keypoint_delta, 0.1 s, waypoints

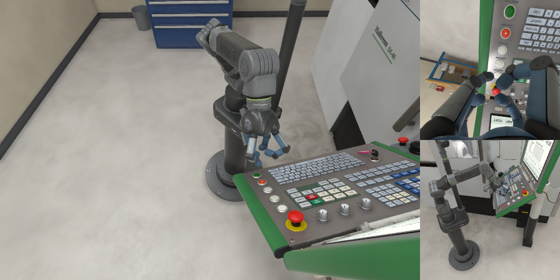R 112 548 330, 5 85 -52, 88 -28 -37, 7, tips 0 0 147, 23 0 108, 0 23 109, -23 0 108. Camera 1744, -3 80 60, 100 4 0

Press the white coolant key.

R571498469506484472515478475t500500500i500500500m500500500r500500500
